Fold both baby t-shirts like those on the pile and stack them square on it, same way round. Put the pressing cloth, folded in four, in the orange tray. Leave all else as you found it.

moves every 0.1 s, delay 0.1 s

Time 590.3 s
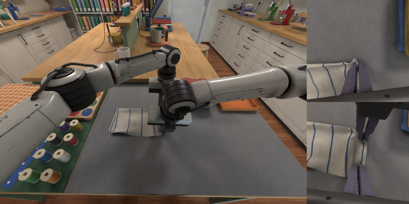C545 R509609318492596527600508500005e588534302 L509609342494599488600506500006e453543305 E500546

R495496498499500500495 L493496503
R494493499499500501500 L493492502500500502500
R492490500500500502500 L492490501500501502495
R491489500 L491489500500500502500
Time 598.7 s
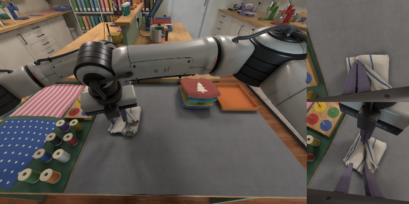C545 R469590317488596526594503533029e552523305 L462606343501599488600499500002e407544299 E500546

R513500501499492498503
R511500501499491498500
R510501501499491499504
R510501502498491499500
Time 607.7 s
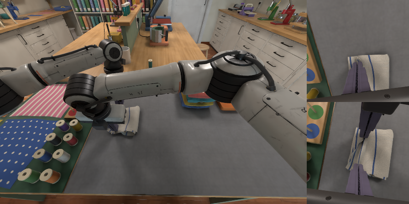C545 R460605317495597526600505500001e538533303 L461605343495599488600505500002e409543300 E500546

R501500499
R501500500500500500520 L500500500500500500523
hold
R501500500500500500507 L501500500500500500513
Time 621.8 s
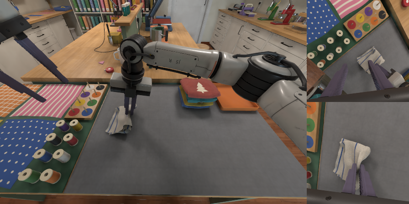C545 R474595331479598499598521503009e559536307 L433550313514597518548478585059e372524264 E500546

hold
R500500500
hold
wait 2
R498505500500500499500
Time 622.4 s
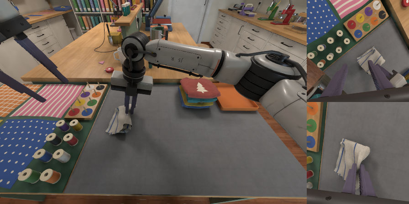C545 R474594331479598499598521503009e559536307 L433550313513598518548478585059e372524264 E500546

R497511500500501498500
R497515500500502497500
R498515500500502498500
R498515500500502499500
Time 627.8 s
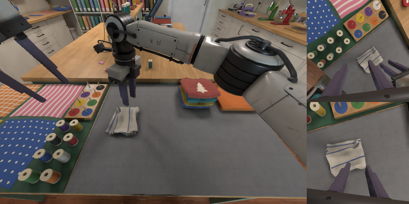C545 R474587341493600500537502593043e543529304 L433550313513598518548478585059e372524264 E500546

R497502505501488500500
R496502504501488500500
R496502505501488500503
R497502505501488500500
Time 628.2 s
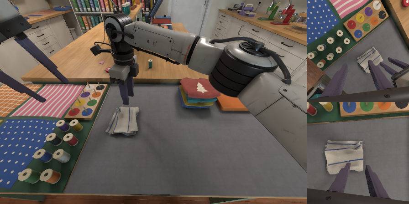C545 R472588344493600500519501598043e540530304 L433550313513598518548478585059e372524264 E500546

R497502504501489500500
R498502504501491500500
R498502503500493500500
R498502502500494500500
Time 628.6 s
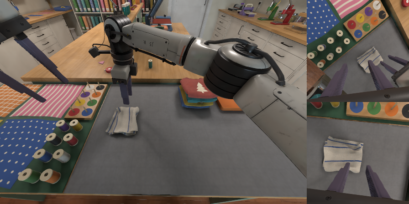C545 R471589345493600500504500600046e537530303 L433550313513598518548478585059e372524264 E500546

R498502502501496500500
R499501502501498500500
hold
R500500500
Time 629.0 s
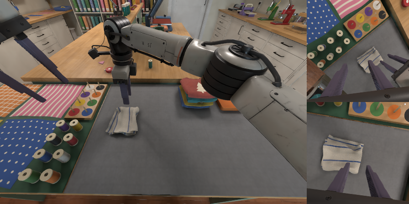C545 R471590346493600501500499600046e537530303 L433550313513598518548478585059e372524264 E500546

hold
R500501500
R498507500498500501500
R495514500496500503500
R494519499494500504500
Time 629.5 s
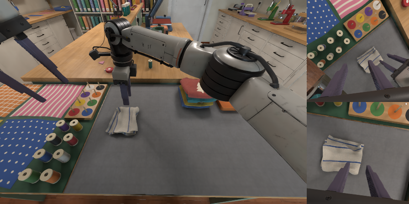C545 R470593346491600498500502600046e536532303 L433550313513598518548478585059e372524264 E500546

R495521498494500503500
R496521499496500502500
R498521499
R499520499
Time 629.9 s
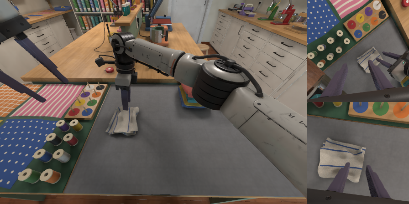C545 R468602345488599491500509600046e533538302 L433550313513598518548478585059e372524264 E500546

R500517500
R499510500500500501500
hold
hold
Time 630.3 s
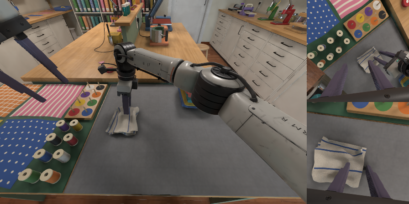C545 R468607345487599491500509600046e533540302 L433550313513598518548478585059e372524264 E500546

hold
R500501500
R500502500
R500503500
R500504499
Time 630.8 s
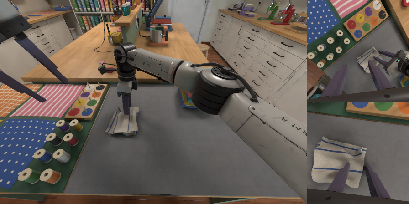C545 R468607345487599491500509600046e533541302 L433550313513598518548478585059e372524264 E500546

R500504499
R500504500
R499504500
R499505500
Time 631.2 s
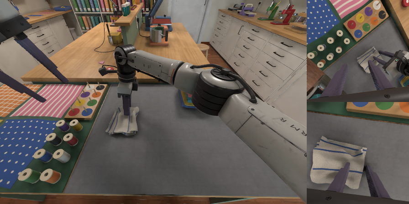C545 R468609345487599492500508600046e533541302 L433550313513597518548478585059e372524265 E500546

hold
hold
R499505500499500500500
hold
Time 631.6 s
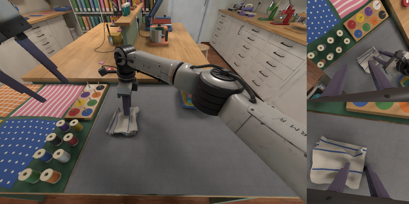C545 R468609345488599492500508600046e533541302 L433550313513597518548478585059e372524265 E500546

R499504500499500500496
hold
hold
hold
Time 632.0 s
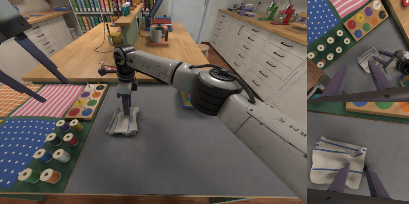C545 R468609345488599492500508600046e532541302 L433550313513597518548478585059e372524265 E500546

hold
hold
R499504497499500501495
hold
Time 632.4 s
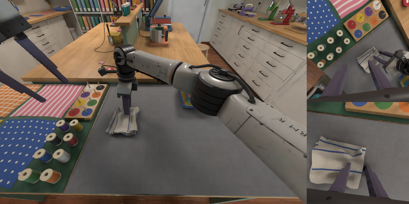C545 R468609346488599493500507600037e533541302 L433550313513597518548478585059e372524265 E500546

R499504495498500500495
R499504494
R499504492498499500494
R499504492
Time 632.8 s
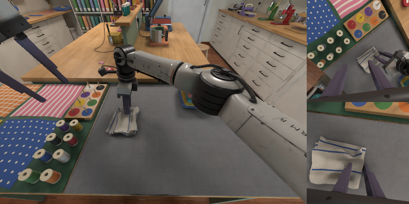C545 R468609345488599493500507600028e534541302 L433550313513598518548478585059e372524264 E500546

R499504493498500500493
R499504493
R500504493498500500495
R500504493
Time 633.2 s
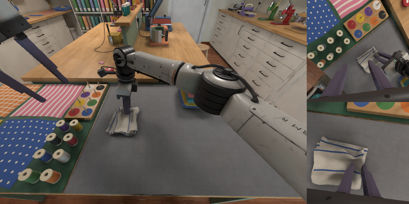C545 R468609344488599493500507600018e535542302 L433550313513598518548478585059e372524264 E500546

R500504493498500500494
R499504493
R499504495498500500493
R500504495499499500493
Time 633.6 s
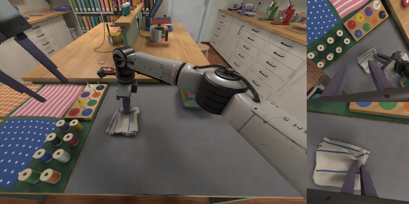C545 R467609342488599492501508600009e536542303 L433550313513597518548478585059e372524265 E500546

R500505495
R499505494499500500500
R499504494
hold
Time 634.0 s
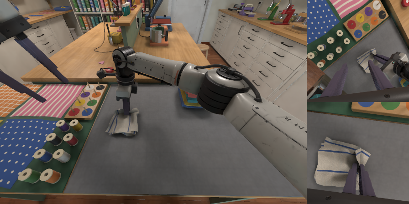C545 R468609341488599492500508600008e537542303 L433550313513597518548478585059e372524265 E500546

hold
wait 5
R500496498
R499492496498499499500
R499488496498499499500
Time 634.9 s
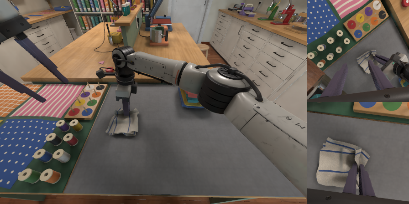C545 R468607340489599491500509600007e537541303 L433550313513598518548478585059e372524264 E500546

R500486496498500499500
R501484498498500499500
R500484498497500499500
R499485498497500499500
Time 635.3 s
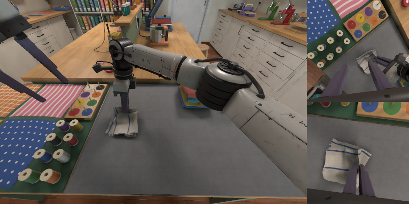C545 R468601338490599487500513599007e535538302 L433550313513598518548478585059e372524264 E500546

R500487498
R500492499
hold
R500500500
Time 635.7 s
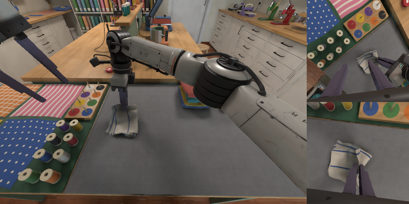C545 R467597338491599486500514599007e533536302 L433550313513598518548478585059e372524264 E500546

hold
R500499500
R500495498501500499500
R499489497502500499500
R500483495503500499500
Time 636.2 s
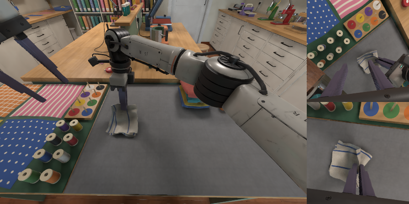C545 R467595337492599487500513599007e534534302 L433550313513598518548478585059e372524264 E500546

R501480494504500499500
R503478493504500499500
R505475492504500499500
R507473492505500498500
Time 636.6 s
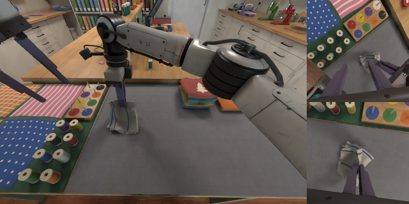C545 R469585334493600494500506600007e539528303 L433550313514598518548478585059e372524264 E500546

R509473493506500498500
R513472494506500498500
R518472494506500498500
R524472493505500498500
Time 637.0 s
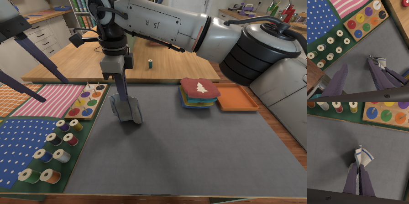C545 R474572331496600504500496600007e546521304 L433550313514597518548478585059e372524264 E500546

R529473492505500498500
R532474491505500498500e532480497
R535477490505500498500e535477494
R536482490505500498500e535483494
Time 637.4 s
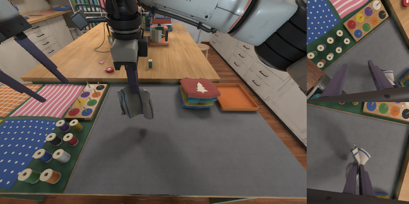C545 R488561327498599513500487599007e561512302 L433550313514597518548478585059e372524264 E500546

R536486491505500498500e535482491
R536491492503500498500e535483489
R535494492502500499500e535490489
R536495494502500500500
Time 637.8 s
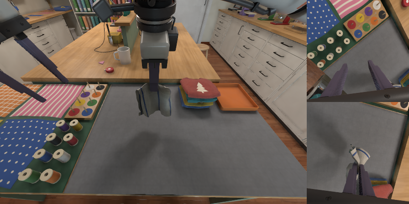C545 R504556324500598519499481598007e577506298 L433550313514597518548478585059e372524264 E500546

R538496495502501499500
R539496496502500499500
R539496498503500500500
R541496500503500500500
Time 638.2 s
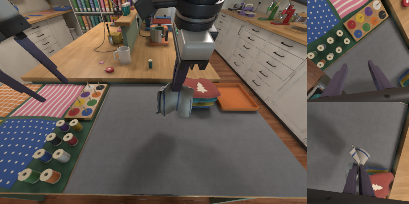C545 R521555322500597523500477597007e593507293 L433550313514597518548478585059e372524264 E500546

R542496500502500499500
R542497501502500499500
R541497502502500500500
R541498504502500500500
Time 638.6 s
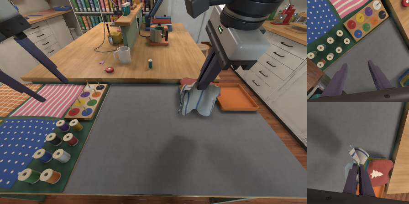C545 R539553322499596527500473596007e608511284 L433550313514597518548478585059e372524264 E500546

R538498504502501499500e526507478
R523499502502501499500
R508499501
hold
